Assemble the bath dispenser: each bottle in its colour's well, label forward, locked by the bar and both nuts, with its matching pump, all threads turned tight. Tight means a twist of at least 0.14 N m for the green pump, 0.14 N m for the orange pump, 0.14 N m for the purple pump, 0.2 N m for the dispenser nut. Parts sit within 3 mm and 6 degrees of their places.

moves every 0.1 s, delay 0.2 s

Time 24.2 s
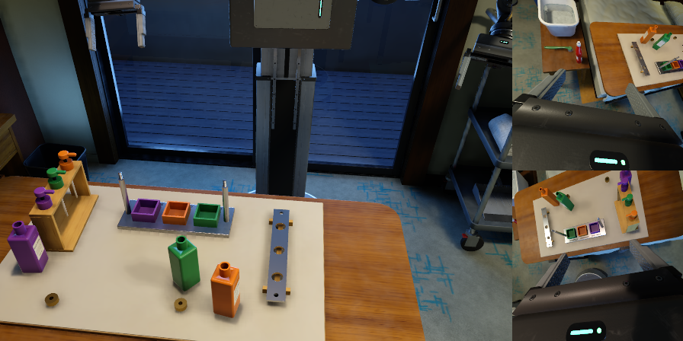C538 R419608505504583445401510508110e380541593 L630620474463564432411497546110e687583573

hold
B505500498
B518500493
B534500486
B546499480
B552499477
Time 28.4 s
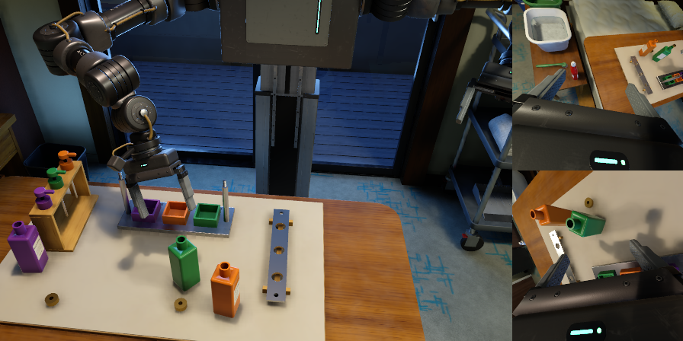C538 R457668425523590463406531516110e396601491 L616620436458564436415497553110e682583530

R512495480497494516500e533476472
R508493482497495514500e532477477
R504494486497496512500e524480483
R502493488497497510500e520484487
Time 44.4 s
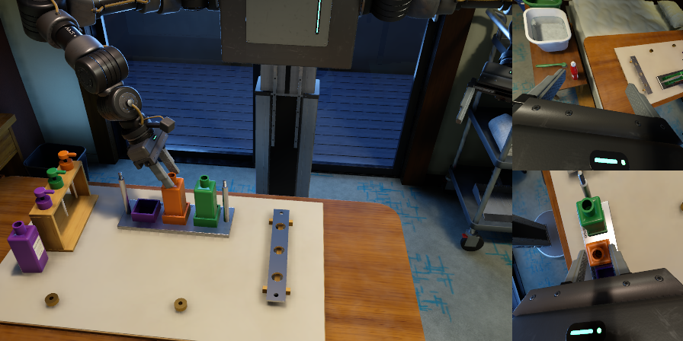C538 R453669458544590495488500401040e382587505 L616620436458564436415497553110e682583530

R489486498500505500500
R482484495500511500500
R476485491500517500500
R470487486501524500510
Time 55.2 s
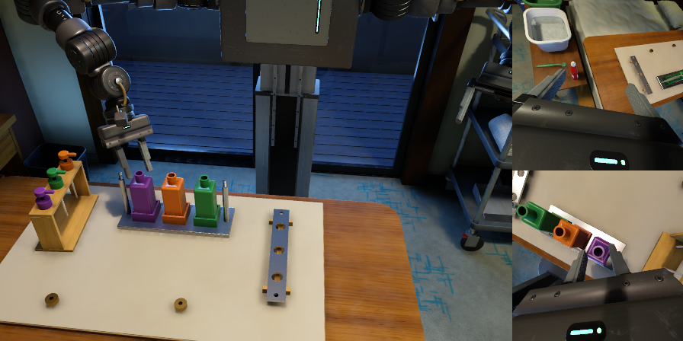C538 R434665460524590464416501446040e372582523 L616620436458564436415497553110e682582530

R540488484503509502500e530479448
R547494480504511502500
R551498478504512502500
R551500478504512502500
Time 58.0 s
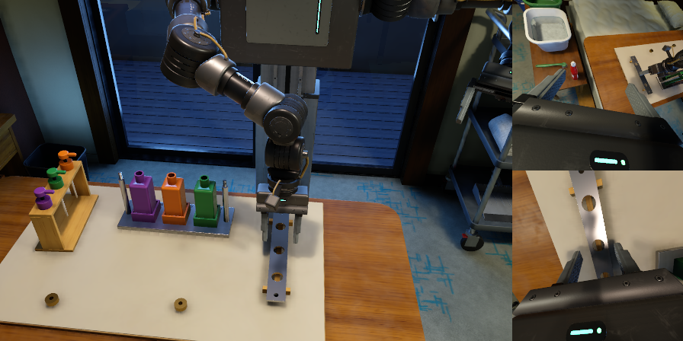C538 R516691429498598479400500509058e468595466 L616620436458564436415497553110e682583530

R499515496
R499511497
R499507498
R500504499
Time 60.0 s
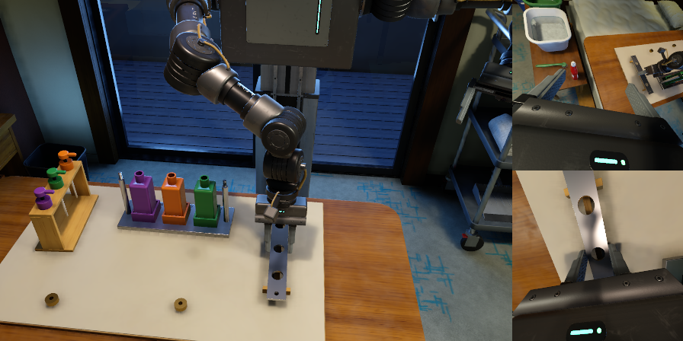C538 R515695428498598479400500507040e468598466 L616620436458564436415497553110e682583530

R483454509500488500500
R479451511501485500500
R476451512501483500500
R474454514501481500500
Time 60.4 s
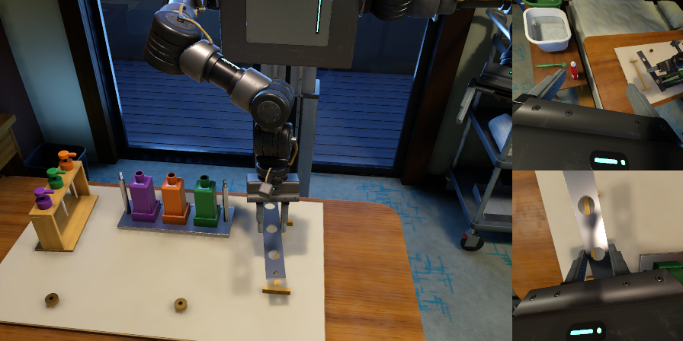C538 R508678430501598479400500492040e456584466 L616620436458564436415497553110e682583530

R470460516500478500500
R465471519500474500500
R459481521500471500500
R455491523501469500500e444486522
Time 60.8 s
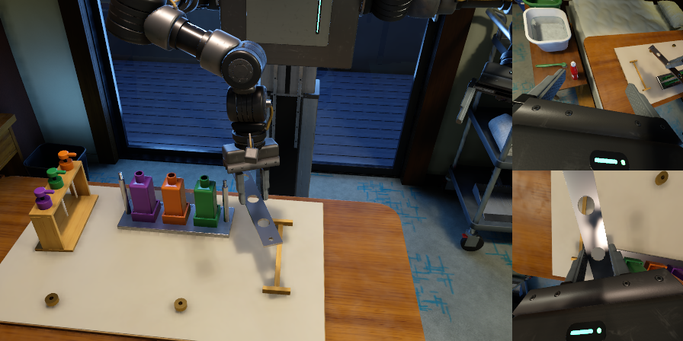C538 R497662436508598480407500463040e438571469 L616620436458564436415497553110e682583530

R454496524501467500500
R454499524501467500500
R453500525500466500500
R453502525500466500500
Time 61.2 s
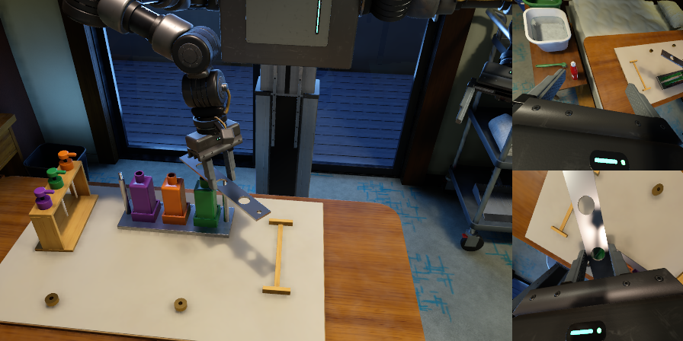C538 R479660445515598486432500427040e417567478 L616620436458564436415497553110e682583530

R454503525500467500500
R459505522500470500500
R465507519501475500500
R476508513501482501500e484500514
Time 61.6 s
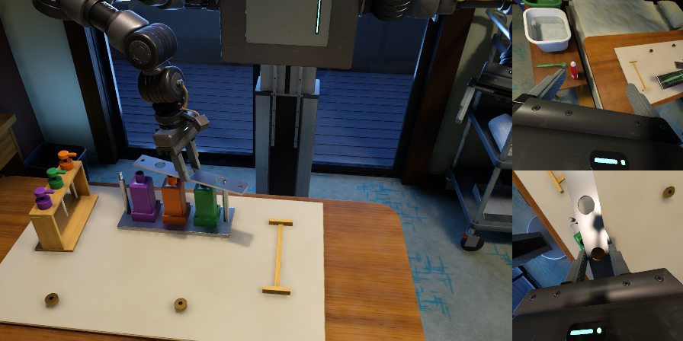C538 R462661453520598492466500406040e403568487 L616620436458564436415497553110e682583530

R484507508500489501500 L501500500
R493504504
R498501501500498500500
hold
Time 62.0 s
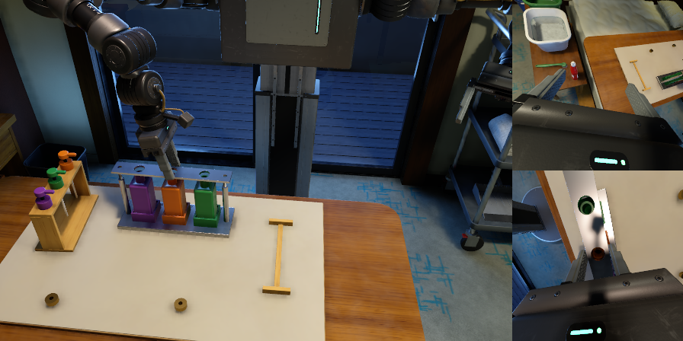C538 R453664458521598498488500401040e395569493 L616620436458564436415497553110e682583530

hold
hold
hold
R500500500
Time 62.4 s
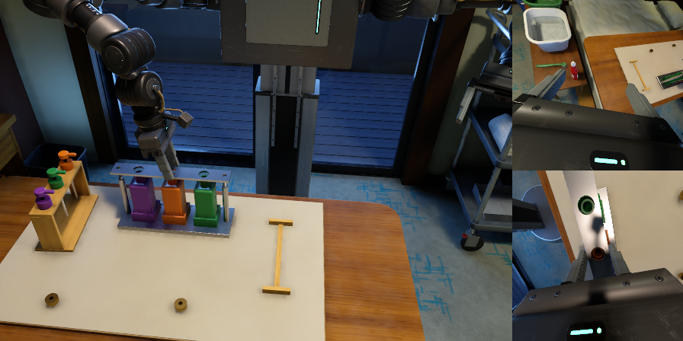C538 R453664458521598498489500401040e394569494 L616620436458564436415497553110e682583530

R500501500
R500503500
R500504500
R500505500
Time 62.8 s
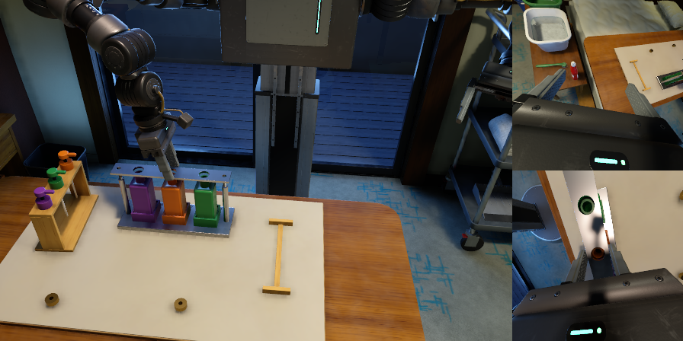C538 R453664458521598498489500401040e394570493 L616620436458564436415497553110e682583530

R500505501
R500506501
R500506500
R500505500
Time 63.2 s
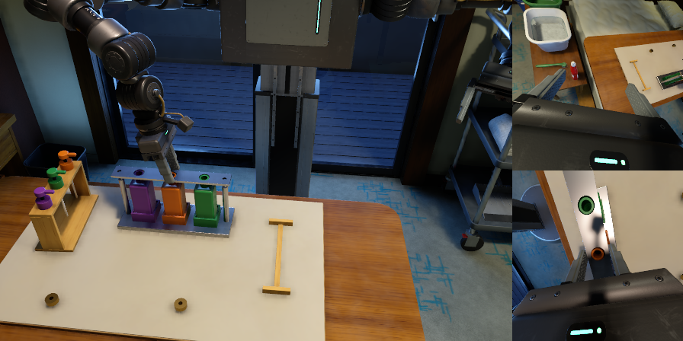C538 R453667458521598498489500401040e394571493 L616620436458564436415497553110e682583530

R500505500
R500505501
R499506500
R499505500
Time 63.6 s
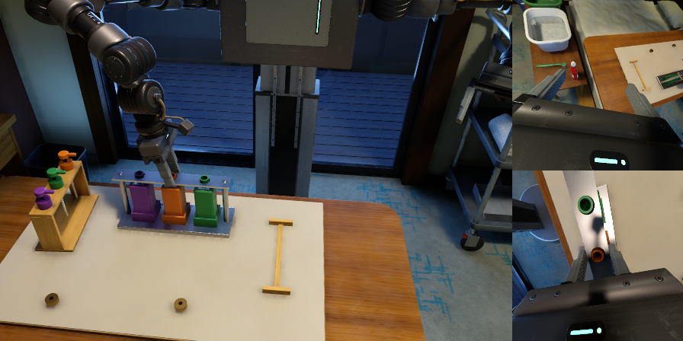C538 R453669458521598498489500401040e395572493 L616620436458564436415497553110e682583530

R500503500
R500502500
hold
R500500500500501501500
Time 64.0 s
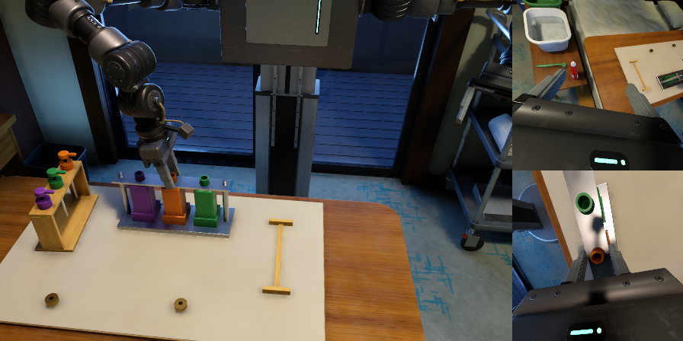C538 R453671458521598498489500401040e395574492 L616620436458564436415497553110e682583530

hold
hold
hold
R500501500500500500516
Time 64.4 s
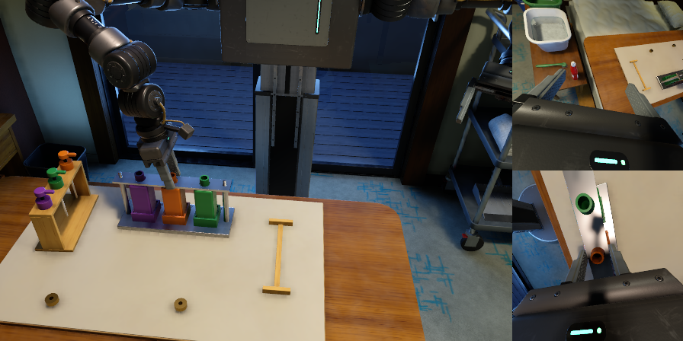C538 R453671458521598498488500401040e395574492 L616620436458564436415497553110e682583530

hold
hold
hold
hold
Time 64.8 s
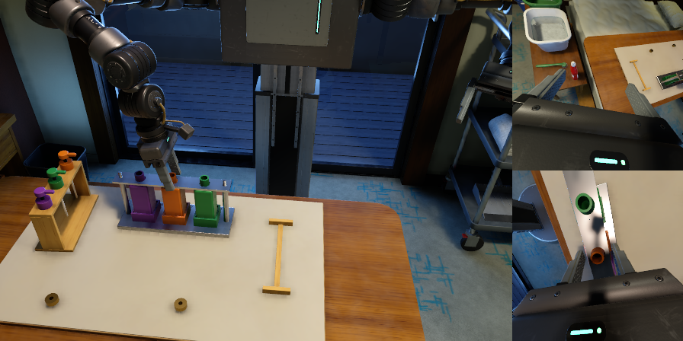C538 R453671458521598498488500401056e395574492 L616620436458564436415497553110e682583530

hold
R500497501
R500494501
R500488497500502500500
